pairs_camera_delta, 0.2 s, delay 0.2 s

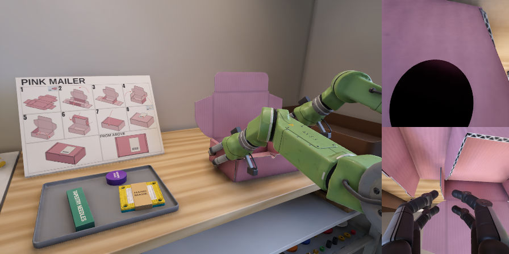R 322 15 829, -38 48 79, -87 11 -48, 25, tips 18 -21 147, 18 21 146, -18 21 147, -18 -21 146. L 94 98 771, -38 40 83, -88 12 -46, 19, tips 19 21 145, 18 -14 144, -18 -13 145, -18 17 146. Base. Camera 353, 3 -96 -29

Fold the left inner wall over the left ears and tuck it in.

R: position x=+0 y=+0 z=+0 grip=-1 thumb thumb_x=+0 thumb_y=+1 thumb_z=+0 index index_x=+0 index_y=+0 index_z=+0 middle middle_x=+0 middle_y=+0 middle_z=+0 ring ring_x=+0 ring_y=+0 ring_z=+0 | L: position x=+0 y=+0 z=+0 rotation rx=+0.0 ry=-0.1 rz=+0.0 grip=+17 thumb thumb_x=+0 thumb_y=+3 thumb_z=+1 index index_x=+0 index_y=-15 index_z=+3 middle middle_x=+0 middle_y=-10 middle_z=+0 ring ring_x=+0 ring_y=+8 ring_z=+0 | base forward=+0 left=+0 turn_left=+0.0
